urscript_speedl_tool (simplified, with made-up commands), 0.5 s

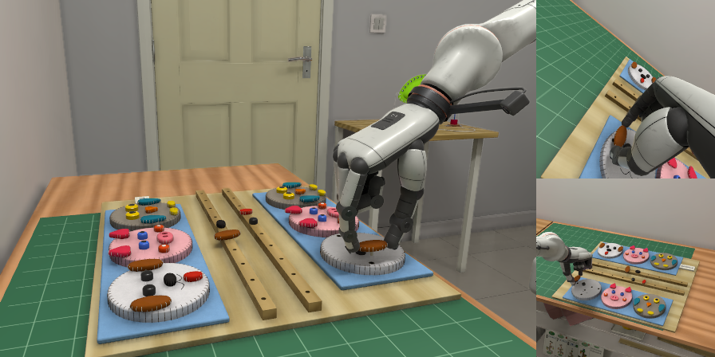R 151 251 605, -4 100 -2, -95 -5 -31, 25, tips 21 34 177, 21 97 179, 9 63 91, -14 60 82, -31 59 74. Base. Camera 321, 0 26 96, 100 -1 0

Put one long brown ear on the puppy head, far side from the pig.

speedl(in_tool([0.000, -0.002, 0.024, 0.00, 0.00, 0.00]), a=5)
rq_move(238)
set_thumb([0.000, 0.000, 0.000])
set_index([0.000, 0.000, 0.000])
set_middle([0.000, 0.000, 0.000])
set_ring([0.000, 0.000, 0.000])
set_little([0.000, 0.000, 0.000])
set_base([0.000, 0.000, 0.000])
